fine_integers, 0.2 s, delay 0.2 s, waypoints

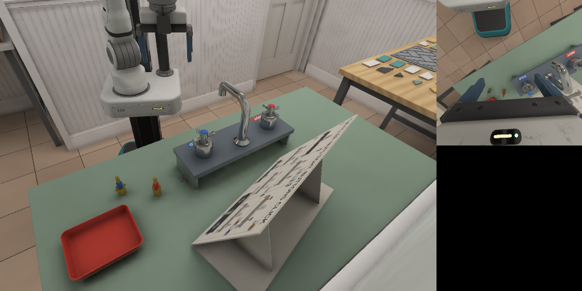R 421 183 1125, 0 0 -100, 0 100 0, 110. Camera 1096 201 1414, -72 15 -68, 16 99 5
42133,18277,112480,0,31415,-1,11000

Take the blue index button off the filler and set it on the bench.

43281,19102,111480,0,31415,-1,7000
